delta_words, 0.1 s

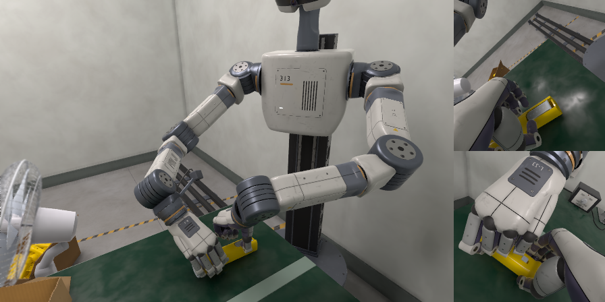R -56 491 499, 23 97 13, 67 -6 -74, 28, tips 16 24 125, 21 68 126, 4 65 125, -13 64 122, -27 64 109. L 6 479 536, 0 100 0, 49 0 -87, 13, tips 17 -27 106, 18 -67 107, 6 -44 75, -10 -41 66, -21 -39 59. Base. Camera 515, -2 39 92, 100 5 0

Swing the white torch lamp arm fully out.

R right 0 tipaway 0 close 15t500526492i500484496m500493498r500496499l500498500 L down 7 away 1 tipaway 0 open 1t500501500i500500500m500500500r500500500l500500500 B500500500
